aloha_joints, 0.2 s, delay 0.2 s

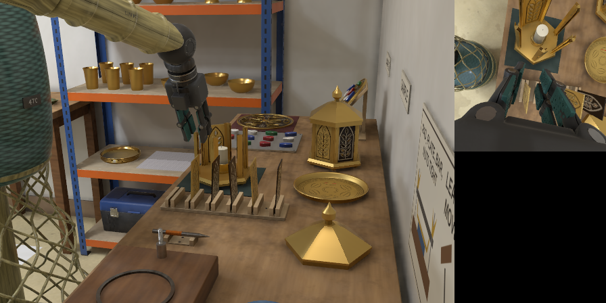R joints 117 29 63 116 -66 -47 -17, 623 80 179, -1 38 -92, 100 2 0, 30. Torso joints 627. Base. Camera 1130 -951 502, -37 88 -31, 93 38 -2
[2.046, 0.501, 1.100, 2.019, -1.158, -0.819, -0.294, 0.27, 0.627, 0.000, 0.000, 0.000]

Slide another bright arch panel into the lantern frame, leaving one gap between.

[1.998, 0.577, 1.102, 2.006, -1.121, -0.876, -0.521, 0.27, 0.628, 0.000, 0.000, 0.000]
